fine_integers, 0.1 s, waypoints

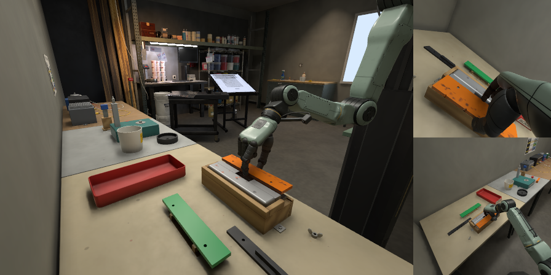R 623 -12 92, 10 2 -99, 97 20 11, 26, tips 19 25 148, 19 89 150, 8 52 78, -14 50 69. Base. Camera 980 426 395, -38 -86 -34, -91 40 0
62262,-1228,9185,19404,23792,1225,2625,1936,2547,14838,1907,8934,14962,803,5230,7764,-1355,5000,6925,0,0,0

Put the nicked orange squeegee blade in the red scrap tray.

62284,-1228,11504,19341,23908,1289,1175,2061,4404,14423,2215,7134,14673,803,5453,7519,-1355,5221,6760,-54,0,-2
